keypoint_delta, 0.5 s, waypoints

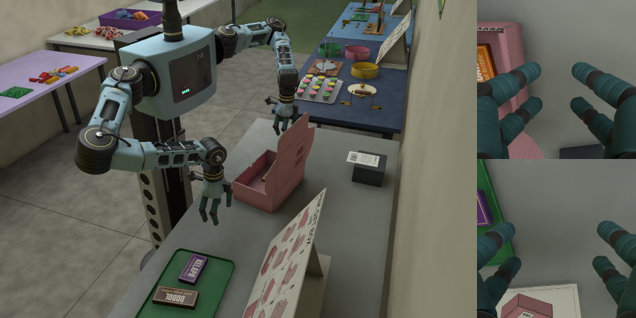R -90 802 887, 1 100 0, 42 -1 91, 70, tips 19 -43 131, 19 43 131, -19 43 131, -19 -43 131. L 164 774 1318, 0 100 0, 55 0 83, 26, tips 19 21 132, 19 -21 131, -19 -21 131, -19 22 131. Base. Camera 919, -2 57 82, 100 3 0

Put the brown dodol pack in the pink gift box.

R397532318510499488485501507t500500500i500501500m500500500r500500500 L500500500497500496502500503t500501499i500500500m500500500r500500500 B500500500
